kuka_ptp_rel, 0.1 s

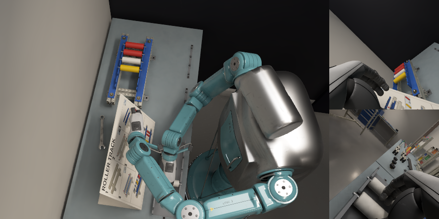R joints 27 10 -50 100 40 -64 -22, 377 73 825, 3 13 -99, 26 95 14, 38, tips 15 20 124, 21 74 125, 4 74 125. L joints 90 12 -92 77 127 -32 -49, 489 -139 1037, 2 -42 -91, -1 91 -42, 39, tips 15 -20 124, 21 -74 125, 4 -74 125. Torso joints 330. Base. Camera 511 419 2365, -10 -41 -91, -99 14 4

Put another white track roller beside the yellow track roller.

R: PTP_REL {A1 -0.16, A2 -0.09, A3 -0.12, A4 -1.23, A5 0.20, A6 1.04, A7 -0.81}
R: GRIP(38.4)
L: GRIP(39.1)
